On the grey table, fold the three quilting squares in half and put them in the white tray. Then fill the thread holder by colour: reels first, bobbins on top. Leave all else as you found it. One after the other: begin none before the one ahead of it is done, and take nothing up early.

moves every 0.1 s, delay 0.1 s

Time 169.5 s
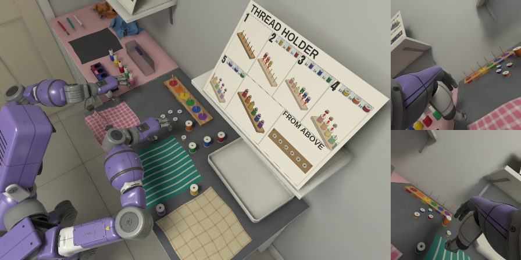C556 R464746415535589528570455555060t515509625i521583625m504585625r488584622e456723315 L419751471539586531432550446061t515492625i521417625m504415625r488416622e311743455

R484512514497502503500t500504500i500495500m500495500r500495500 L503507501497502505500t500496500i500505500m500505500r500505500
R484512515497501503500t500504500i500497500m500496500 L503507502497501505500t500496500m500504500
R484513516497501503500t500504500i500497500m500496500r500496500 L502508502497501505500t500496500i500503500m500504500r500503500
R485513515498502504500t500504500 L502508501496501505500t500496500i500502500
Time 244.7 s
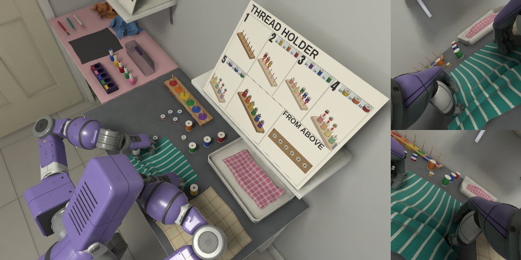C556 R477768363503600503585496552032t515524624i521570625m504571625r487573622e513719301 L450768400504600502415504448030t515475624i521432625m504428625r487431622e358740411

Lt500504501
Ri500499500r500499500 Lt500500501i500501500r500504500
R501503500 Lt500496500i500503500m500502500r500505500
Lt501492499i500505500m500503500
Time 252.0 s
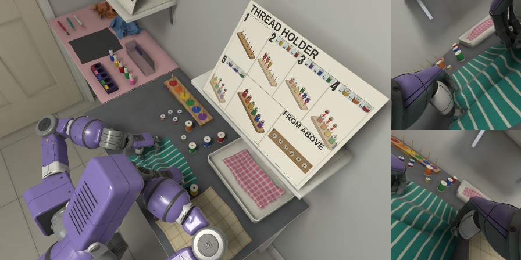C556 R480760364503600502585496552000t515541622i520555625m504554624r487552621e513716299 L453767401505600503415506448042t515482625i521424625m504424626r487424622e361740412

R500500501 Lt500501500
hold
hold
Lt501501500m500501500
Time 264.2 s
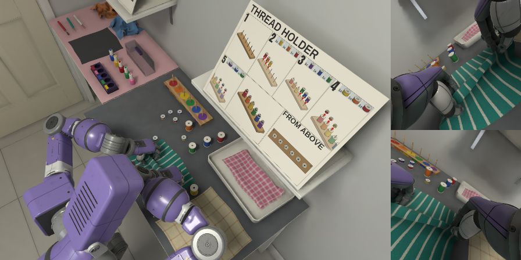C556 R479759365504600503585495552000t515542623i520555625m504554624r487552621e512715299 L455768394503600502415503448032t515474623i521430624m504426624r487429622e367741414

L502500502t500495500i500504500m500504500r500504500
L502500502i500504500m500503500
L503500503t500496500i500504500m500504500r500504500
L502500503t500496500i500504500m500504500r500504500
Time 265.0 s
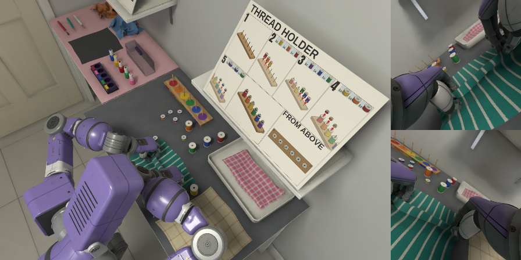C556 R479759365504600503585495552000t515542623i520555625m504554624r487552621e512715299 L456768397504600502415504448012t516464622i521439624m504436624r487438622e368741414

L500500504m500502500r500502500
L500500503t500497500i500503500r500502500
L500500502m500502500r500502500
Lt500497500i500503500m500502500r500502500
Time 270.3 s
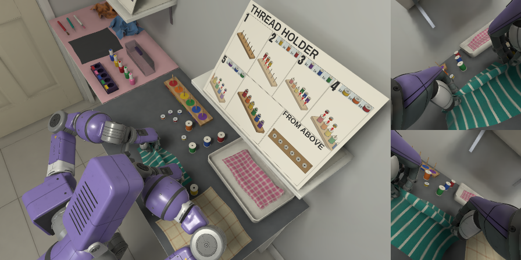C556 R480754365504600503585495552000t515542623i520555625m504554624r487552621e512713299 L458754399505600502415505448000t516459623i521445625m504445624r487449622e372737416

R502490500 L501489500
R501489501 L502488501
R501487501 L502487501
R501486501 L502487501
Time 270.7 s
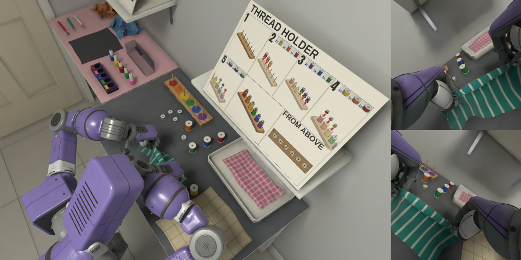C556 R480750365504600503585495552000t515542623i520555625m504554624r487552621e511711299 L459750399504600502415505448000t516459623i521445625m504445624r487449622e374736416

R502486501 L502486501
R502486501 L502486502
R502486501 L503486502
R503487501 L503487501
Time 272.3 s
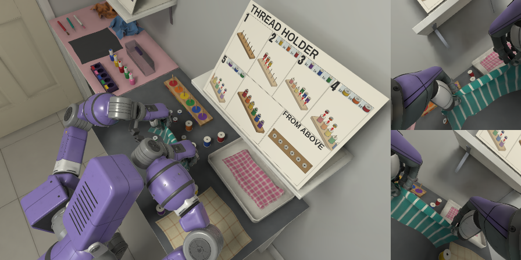C556 R494726373512599508584486552000t515542623i520555625m504554624r487552621e508702296 L472726407512599507416514448000t516459623i521445625m504445624r487449622e390726416

hold
R501499501
L500500500
hold
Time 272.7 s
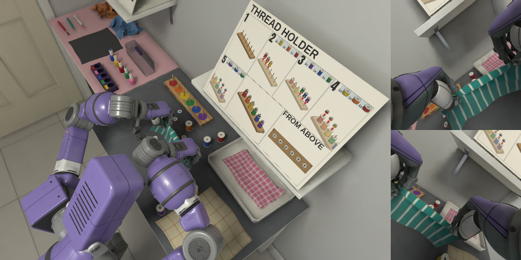C556 R495725374513599508584484552000t515542623i520555625m504554624r487552621e508702296 L474725408513599508416516448000t516459623i521445625m504445624r487449622e391726416

hold
hold
hold
hold
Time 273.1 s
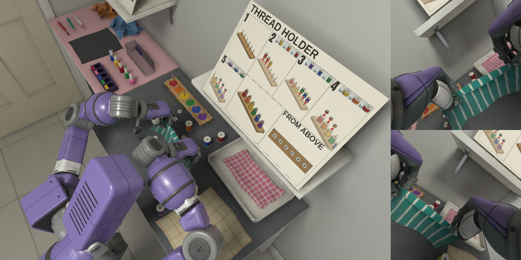C556 R495725374513599508584484552000t515542623i520555625m504554624r487552621e508702296 L474725408513599508416516448000t516459623i521445625m504445624r487449622e391726416

hold
hold
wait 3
R504499498 L505500498
R510499495501500499500 L510501495501500499500
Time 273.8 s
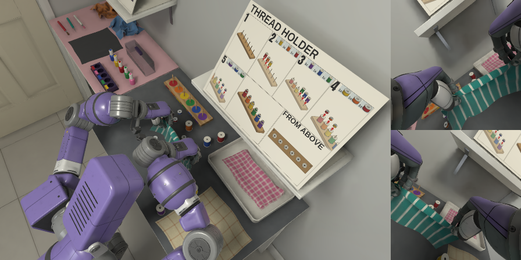C556 R495725374513599508584484552000t515542623i520555625m504554624r487552621e508702296 L474725408514599508416516448000t516459623i521445625m504445624r487449622e391726416

R515499493501500498500 L515501492
R518499491501500498500 L518501491501500498500
R522499490501500498500 L521502490501500497500
R525499489502500498500 L524502489502499497500
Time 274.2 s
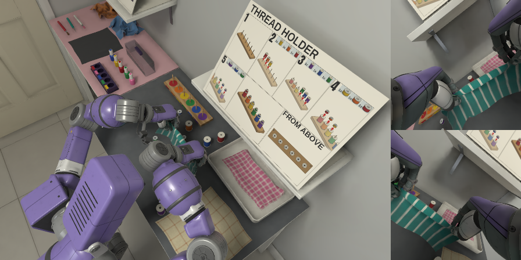C556 R501724371515598510584482552000t515542623i520555625m504554624r487552621e510703291 L479725405515598509416518448000t516459623i521445625m504445624r487449622e396726416

R527499488502500498500 L527502487502499498500
R527499487501499497500 L528502487501500498500
R529499486501499497500 L529503486501500497500e521495494
R530499486502500498500 L529504486502500497500e521495493
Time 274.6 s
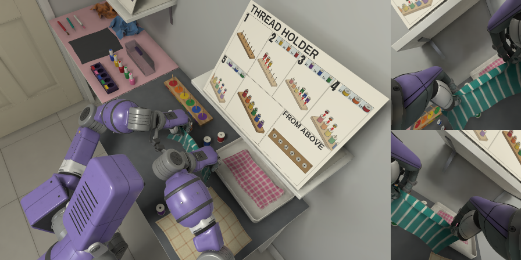C556 R513724366519597512582477552000t515542623i520555625m504554624r487552621e515705283 L492726400519598512417522448000t516459623i521445625m504445624r487449622e406725414

R528500487502500498500 L528502487502500497500e524499492
R528500487501500498500 L528502487e525499491
R529500487501500498500e508513483 L529503487501500498500
R531500486501500498500e509517482 L531503485501500498500
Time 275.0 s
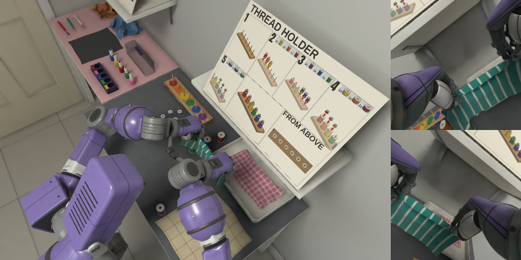C556 R526724360522597514582474551000t515542623i520555625m504554624r487552621e519709274 L504727394521597514418525449000t516459623i521445625m504445624r487449622e416724410

R534501485501500498500 L534502484501500498500
R536501483501500498500 L535502483501500498500
R536501483 L535503483501500498500
R536501484501500499500 L535504484501500498500
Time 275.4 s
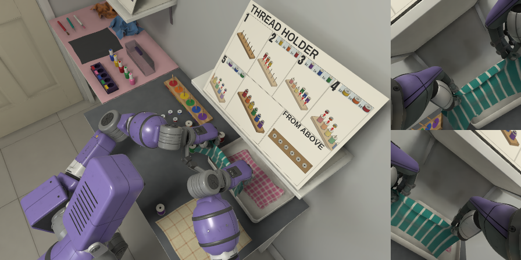C556 R540724354524596515581471551000t515542623i520555625m504554624r487552621e522715266 L519728387524596515419528449000t516459623i521445625m504445624r487449622e428723404

R532502486501500498500 L532504486501500498500
R527502488 L527504488501499498500
R520502490501500499500 L520505490
R513503494 L513505494e507500493
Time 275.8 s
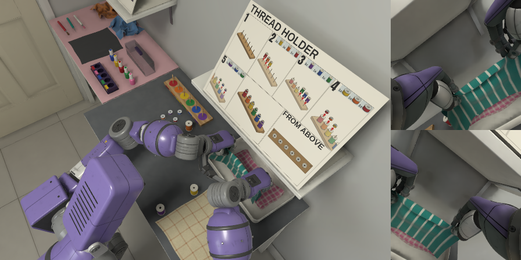C556 R554725348526595516580470551000t515542623i520555625m504554624r487552621e523718259 L532730382525595516420530449000t516459623i521445625m504445624r487449622e439722396

R506505498 L506507498e502499498
R502507499499500500500 L502509500e500503501
R500508500499500501500 L500511500500500501500
R500507500 L500509500499501501500
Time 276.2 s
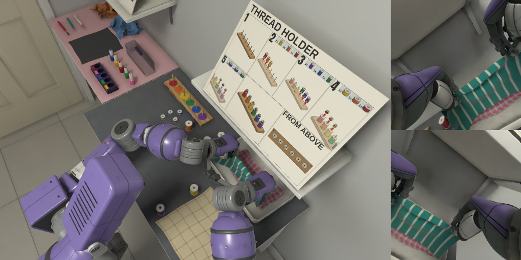C556 R556727347526595516580470551000t515542623i520555625m504554624r487552621e523720257 L534734381526595517420531449000t516459623i521445625m504445624r487449622e441723395

R500505500 L500506500
hold
hold
hold
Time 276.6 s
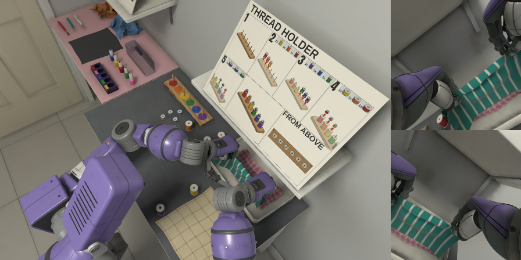C556 R556729347525595516581470551000t515542623i520555625m504554624r487552621e523721257 L534736381525596516419529449000t516459623i521445625m504445624r487449622e441724395

hold
hold
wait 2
R499503499499500501500 L499503500
R498507499 L498506499500500501500
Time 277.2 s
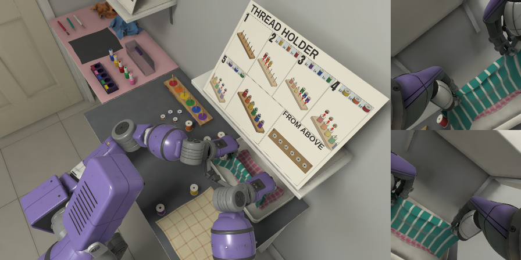C556 R556729347525595516581470551000t515542623i520555625m504554624r487552621e523721257 L534736381525596516419529449000t516459623i521445625m504445624r487449622e441724395

R497510498 L498510499
R497512498500500501500 L498512498499500501500
R497513498 L498513498499500501500
R497515499499500502500 L498513499499500501500
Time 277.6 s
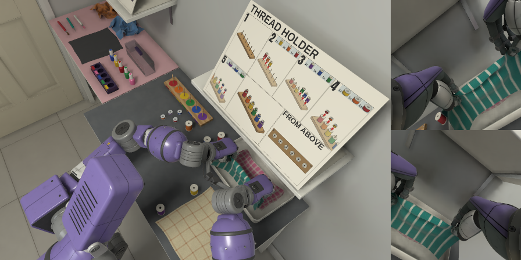C556 R555732346524596516581472551000t515542623i520555625m504554624r487552621e524722256 L534739380524596515419528449000t516459623i521445625m504445624r487449622e440726396

R498515499 L499513499499500501500
R499514499499500501500 L500513500499500502500
R502514501499500501500 L502512502
R505513503 L504511503
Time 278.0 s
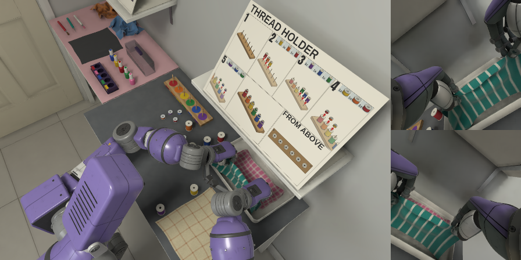C556 R554738345522596514582474552000t515542623i520555625m504554624r487552621e524725254 L533745380522597514418526448000t516459623i521445625m504445624r487449622e440729397

R508513505499500501500 L507511505500500501500
R509513506 L509511505499500501500
R510513507500500501500 L509510505499500501500
R510512506500500501500 L508509505
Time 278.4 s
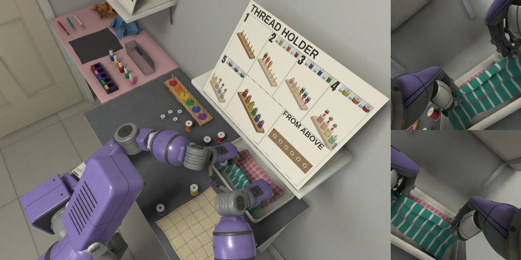C556 R557744347521597513582475552000t515542623i520555625m504554624r487552621e525727256 L536749381521597513418524448000t516459623i521445625m504445624r487449622e441732396

R510512506499500501500 L508509505500500501500e502501498
R510513506499500501500 L508510506499500501500
R510512507 L508509506
R511511507500500501500 L509509505
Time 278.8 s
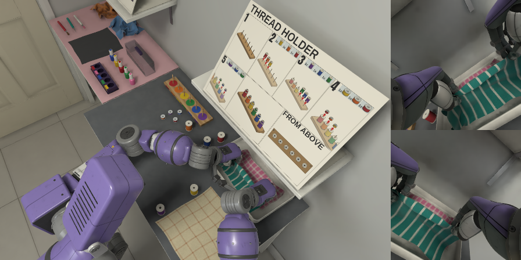C556 R561749350519597512582477552000t515542623i520555625m504554624r487552621e525729258 L539754384519597512418523448000t516459623i521445625m504445624r487449622e443733395

R511511506 L508508504500500501500
R511511507499500501500 L508508505499500501500
R510511507 L508507505
R510510507 L508506505499500501500
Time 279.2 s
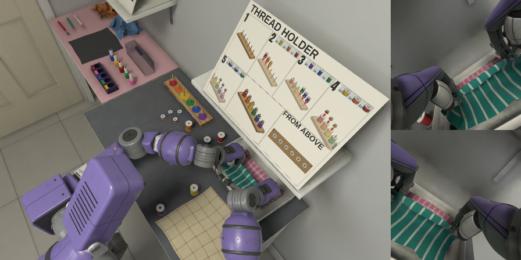C556 R566754353518598511583479552000t515542623i520555625m504554624r487552621e525731262 L542757386518598511417521448000t516459623i521445625m504445624r487449622e445735393

R511509506500500501500 L508506505
R511509506 L508506505
R510509507500500501500 L507506505500500501500
R510508507499500501500 L507506504
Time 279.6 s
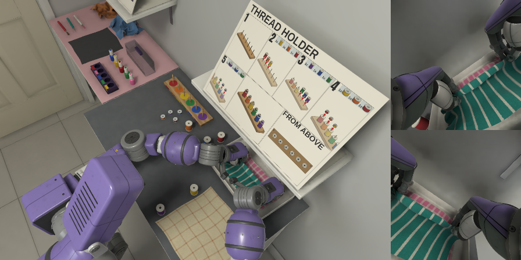C556 R570758356516598511583480553000t515542623i520555625m504554624r487552621e526733265 L546760388517598510417520448000t516459623i521445625m504445624r487449622e447736391

R510507506 L507505505499500501500
R509507505 L507505505
R509506506499500501500 L507504504499500501500
R510505506 L507505504
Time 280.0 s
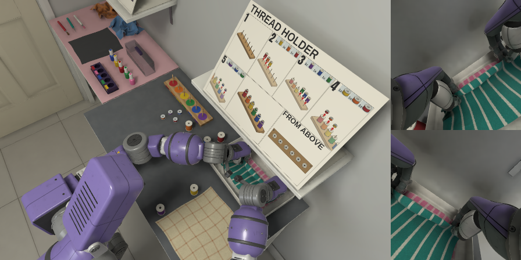C556 R574762358515598510583482553000t515542623i520555625m504554624r487552621e525734269 L549762390515598509417518448000t516459623i521445625m504445624r487449622e449736389

R509505506499500502500 L507504504499499501500
R508505505 L506504503499500502500
R507503504500500501500 L505502503
R505503503 L504502503500500501500
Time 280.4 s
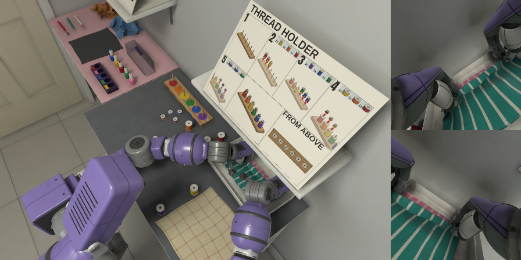C556 R578764361512599508583485553000t515542623i520555625m504554624r487552621e525734274 L552764391513599508417515447000t516459623i521445625m504445624r487449622e451736385

hold
R501501501499500500500
hold
hold
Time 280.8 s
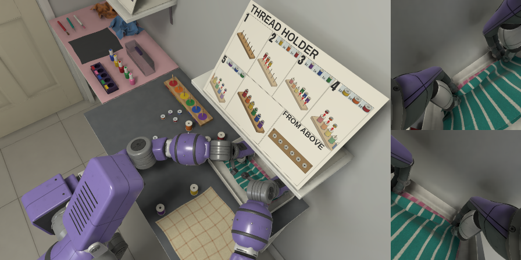C556 R579765362512599508584486553000t515542623i520555625m504554624r487552621e525735276 L553765392512599508416514447000t516459623i521445625m504445624r487449622e453736384

Lt500493498
Rt500502499i500498499m500502500r500502500 Lt500497499i499502499m501500500r500497500
Rt500495501i501503500m500505501r500507500 Lt499505501i500496500m500495501r500492500
Rt500490502i501507501m500507502r500508500 Lt499510501i500492500m500493500r501492499
Rm500506501r500508500 Lt499511502m500493501r500491500
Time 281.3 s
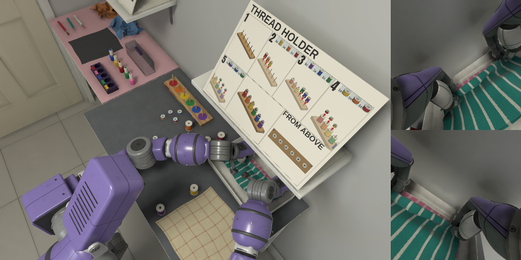C556 R579765362512599508584486553000t515541623i521555625m504556624r487555621e525734276 L553765392512599508416514447001t516460623i521444625m504443625r487445622e452736384

Lt500507501m500496500
Lt500502500
hold
Rt500498500i500502500m500502500r500502500 Lt500502500i500497500m500498500r500497500
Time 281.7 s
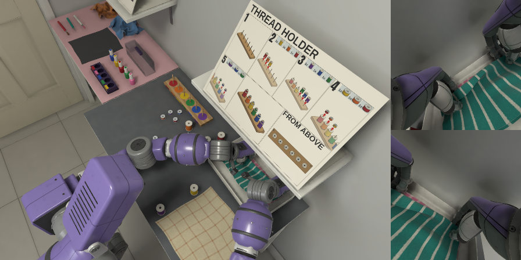C556 R579765362512599508584486553015t515532624i521562626m504562625r487562621e525734276 L552765392512599508416514447018t515470624i521437625m504436625r487437622e452736384

Rt500497500i500503500m500503500r500503500 L501500501t500503500m500497500r500497500
R501499500i500502500m500502500r500502500 L502500501501500499500t500503500i500497500r500497500
R502499501t500497500i500503500m500503500r500503500 L504499502501500498500t500504500i500497500m500497500r500497500
Rm500502500 L505499503502500497500i500497500r500497500
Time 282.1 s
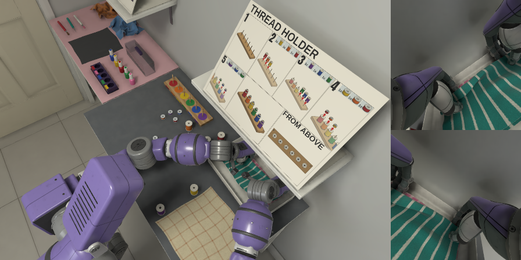C556 R580765362512599508584486553021t515529624i521564626m504565625r487565621e525734276 L553764393513599509417516447024t515472624i521434625m504434625r487433622e453736384

R501500501t500498500i500502500m500502500r500503500 L505499503502500497500m500498500
R501499501t500498500i500502500m500502500 L505499502502500496500
L505498503502500496500
R500498500 L504498503502500496500
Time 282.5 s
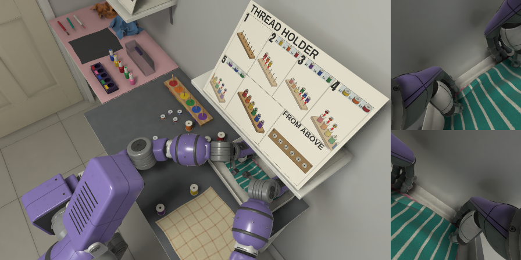C556 R580764362512599508584486553026t515527624i521567626m504568625r487568621e524734277 L555764394518598511418521447029t515475624i521431625m504431625r487431622e453736383

R500497500 L503498502503500496500
R500496500501500499500t500499500r500501500 L503499502503500496500
R500495500 L503499502503500496500
R500495500t500499500i500501500m500501500 L503499502502500496500
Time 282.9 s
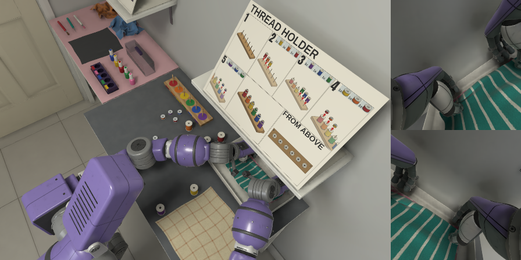C556 R580763362513599508583485553027t515526624i521568626m504568625r487569621e524734277 L557763395523596515419528448029t515475624i521431625m504431625r487431622e452737384

R500494500501500499500 L504498503502500496500e498498502
R499495500t500499500m500501500r500501500 L504498503502500497500
R499495499 L504498502502500498500
R499494499500500499500t500498500i500501500m500501500 L505499502501500498500
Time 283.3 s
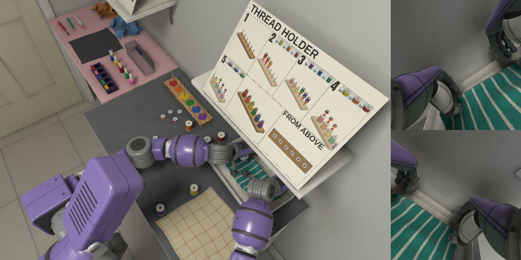C556 R580761362514599509583483553029t515525624i521569626m504569625r487570622e524733276 L559762396528594518420533449029t515475624i521431625m504431625r487431622e451737385

R498494499t500499500 L504498503501500498500
R498494499501500499500t500499500i500502500m500501500r500501500 L502496502
R498493499501500499500t500499500 L501495501
R498493498501500499500t500498500m500501500r500502500 L500494500t500501500i500499500m500499500r500499500
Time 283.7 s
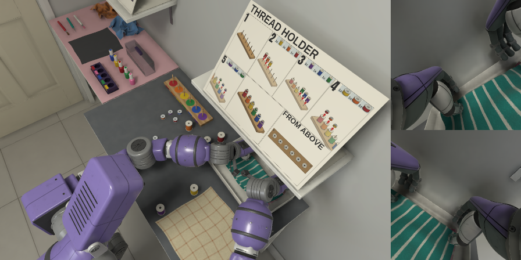C556 R579758362515598510583482553031t515524624i522570626m504570625r487571622e525732275 L560761397530594519421535450029t515475624i521431625m504431625r487431622e452737384

R497493498501500499500m500501500 L500492500
R497493498501500499500t500498500i499501500m500502500 L500490500
R497493498500500499500 L500490499499500501500
R497493498500500499500t500498500i500502500m500502500r500502500 L499490499t500502500i500499500m500499500r500499500
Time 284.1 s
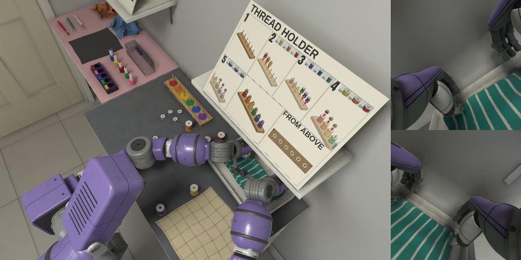C556 R578755361517598511583480552035t515522624i521571626m504572625r487572622e525731274 L560758397530594519421535450030t515476624i521430625m504430625r487430622e452736384

R496492497 L497489498499500502500
R495492496501500499500t500498500i500502500m500502500r500502500 L494488497499500503500t501503500i500498500m500497500r500497500
R494491495 L491487494498500503500i500498500m500498500r500498500
R494490493t501498500i500502500m500502500r500502500 L488487492497500504500t500503500i500497500m500497500r500497500
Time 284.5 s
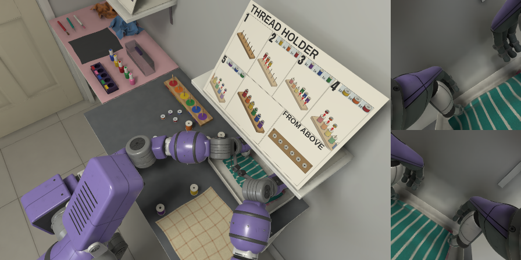C556 R576752359518598512582478552039t514520624i521574626m504574625r487574622e525730272 L558753396527595517420532449035t515478624i521429625m504428625r487428622e453733383

R494490493 L486487491497500504500i500497500
R494491493t500498500i500502500m500502500r500502500 L485488491497500504500t500503500i500497500m500497500r500497500
R495493495t500498500 L488491493498500504500t500503500i500497500m500497500r500497500
R496495496500500499500 L491493494498500503500
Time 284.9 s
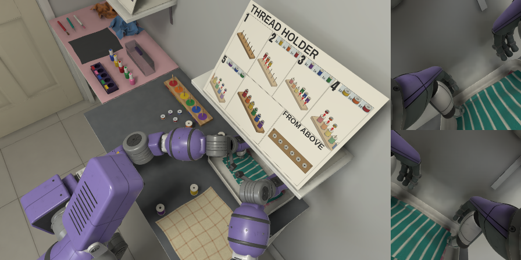C556 R574748357518598512582478552043t515518624i521576626m504576625r487576622e525728268 L552748392522597513418525448041t515481624i521425625m504425625r487425622e451730385

R498497498 L495497496499500502500
R499499499500500500500
hold
hold
R494500494 L493500494
